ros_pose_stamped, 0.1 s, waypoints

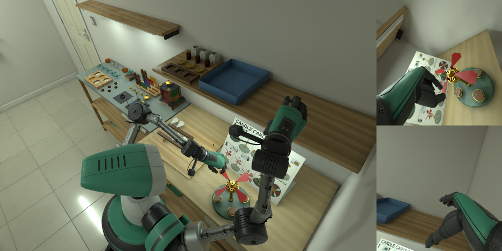R 465 -303 676, 63 44 -64, 73 -5 68, 96, tips 15 -12 123, 21 106 124, 4 106 125, -13 107 122, -28 104 102. L 420 -114 228, 21 2 -98, -59 80 -11, 2, tips 15 -34 125, 16 -59 126, 7 -43 74, -10 -40 66, -21 -39 59. Base. Camera -23 -514 1133, 43 58 -70, 75 -66 -9
right_pose: {position: {x: 0.4647, y: -0.3029, z: 0.6762}, orientation: {x: 0.594, y: 0.683, z: 0.412, w: 0.101}}
right_gripper: {position: 0.0960}
right_thumb: {thumb_x: 0.0150, thumb_y: -0.0120, thumb_z: 0.1231}
right_index: {index_x: 0.0211, index_y: 0.1057, index_z: 0.1242}
right_middle: {middle_x: 0.0040, middle_y: 0.1064, middle_z: 0.1253}
right_ring: {ring_x: -0.0125, ring_y: 0.1067, ring_z: 0.1216}
right_little: {little_x: -0.0282, little_y: 0.1044, little_z: 0.1022}
left_pose: {position: {x: 0.4204, y: -0.1140, z: 0.2283}, orientation: {x: -0.316, y: 0.943, z: -0.024, w: 0.102}}
left_gripper: {position: 0.0023}
left_thumb: {thumb_x: 0.0153, thumb_y: -0.0339, thumb_z: 0.1247}
left_index: {index_x: 0.0158, index_y: -0.0594, index_z: 0.1259}
left_middle: {middle_x: 0.0066, middle_y: -0.0430, middle_z: 0.0737}
left_ring: {ring_x: -0.0099, ring_y: -0.0403, ring_z: 0.0659}
left_little: {little_x: -0.0213, little_y: -0.0392, little_z: 0.0595}
base: {forward: 0.0000, left: 0.0000, turn_left: 0.000}

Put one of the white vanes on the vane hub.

right_pose: {position: {x: 0.4656, y: -0.3025, z: 0.6763}, orientation: {x: 0.595, y: 0.681, z: 0.414, w: 0.099}}
right_index: {index_x: 0.0211, index_y: 0.1056, index_z: 0.1243}
right_middle: {middle_x: 0.0039, middle_y: 0.1063, middle_z: 0.1253}
right_ring: {ring_x: -0.0126, ring_y: 0.1067, ring_z: 0.1216}
left_pose: {position: {x: 0.4351, y: -0.0654, z: 0.2255}, orientation: {x: -0.496, y: 0.860, z: 0.012, w: 0.118}}
left_gripper: {position: 0.0022}
left_thumb: {thumb_x: 0.0153, thumb_y: -0.0344, thumb_z: 0.1247}
left_index: {index_x: 0.0156, index_y: -0.0602, index_z: 0.1260}
left_middle: {middle_x: 0.0066, middle_y: -0.0430, middle_z: 0.0738}
left_ring: {ring_x: -0.0100, ring_y: -0.0403, ring_z: 0.0657}
left_little: {little_x: -0.0207, little_y: -0.0394, little_z: 0.0600}
